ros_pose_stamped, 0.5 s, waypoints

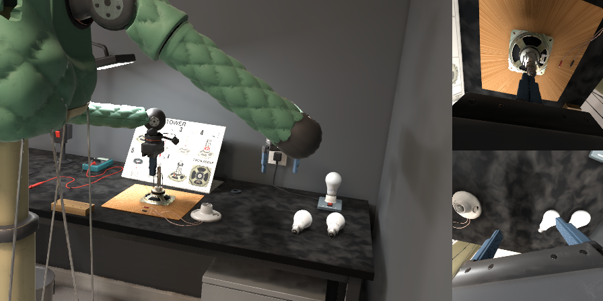R 672 -610 201, 0 0 -100, 47 -88 0, 110. L 681 -121 114, 0 -2 -100, -100 2 0, 1. Base. Camera -1024 -777 659, 95 21 -23, 23 -97 8
right_pose: {position: {x: 0.6716, y: -0.6103, z: 0.2009}, orientation: {x: 0.970, y: 0.241, z: 0.000, w: 0.001}}
right_gripper: {position: 0.1100}
left_pose: {position: {x: 0.6812, y: -0.1211, z: 0.1139}, orientation: {x: 0.700, y: -0.714, z: 0.006, w: 0.007}}
left_gripper: {position: 0.0008}
base: {forward: 0.0000, left: 0.0000, turn_left: 0.000}

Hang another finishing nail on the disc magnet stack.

right_pose: {position: {x: 0.6718, y: -0.6104, z: 0.2007}, orientation: {x: 0.970, y: 0.241, z: 0.000, w: 0.001}}
left_pose: {position: {x: 0.6815, y: -0.1244, z: 0.1108}, orientation: {x: 0.701, y: -0.714, z: 0.006, w: 0.007}}
left_gripper: {position: 0.0108}
base: {forward: 0.0000, left: -0.0001, turn_left: 0.000}
